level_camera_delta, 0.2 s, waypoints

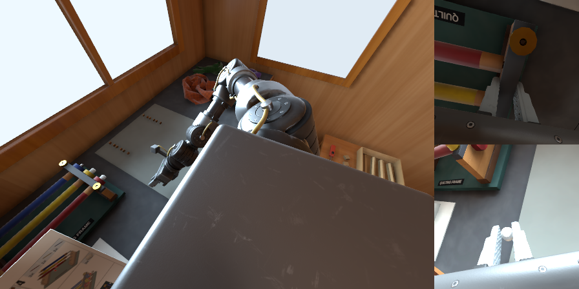R -257 632 294, -70 69 -19, 4 30 95, 18. L -658 601 -16, 0 100 -1, -48 -1 -88, 22. Base. Head -64 53. Camera 705, 0 80 61, 100 0 0

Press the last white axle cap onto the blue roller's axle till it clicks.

R472493509484512496482 L500500500501500499478 B500500500
